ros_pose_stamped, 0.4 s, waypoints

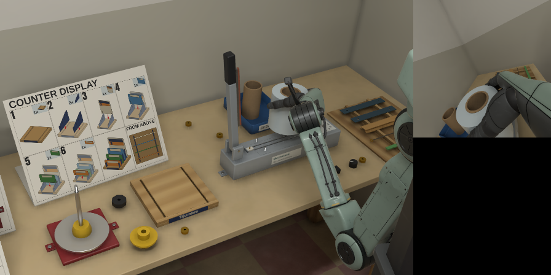R 633 133 201, 77 37 -51, 44 -90 0, 105, tips 19 -8 148, 26 116 150, 4 115 150, -17 113 146. Camera -740 520 1101, 80 -8 -60, -7 -100 4
pose: {position: {x: 0.6326, y: 0.1329, z: 0.2013}, orientation: {x: -0.848, y: -0.194, z: -0.480, w: 0.110}}
gripper: {position: 0.1048}
thumb: {thumb_x: 0.0185, thumb_y: -0.0083, thumb_z: 0.1485}
index: {index_x: 0.0262, index_y: 0.1162, index_z: 0.1501}
middle: {middle_x: 0.0039, middle_y: 0.1150, middle_z: 0.1499}
ring: {ring_x: -0.0168, ring_y: 0.1134, ring_z: 0.1457}

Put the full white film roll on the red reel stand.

pose: {position: {x: 0.5379, y: 0.1738, z: 0.1994}, orientation: {x: -0.849, y: -0.192, z: -0.481, w: 0.108}}
gripper: {position: 0.0899}
thumb: {thumb_x: 0.0202, thumb_y: 0.0249, thumb_z: 0.1525}
index: {index_x: 0.0265, index_y: 0.1029, index_z: 0.1518}
middle: {middle_x: 0.0054, middle_y: 0.0956, middle_z: 0.1488}
ring: {ring_x: -0.0162, ring_y: 0.1093, ring_z: 0.1461}
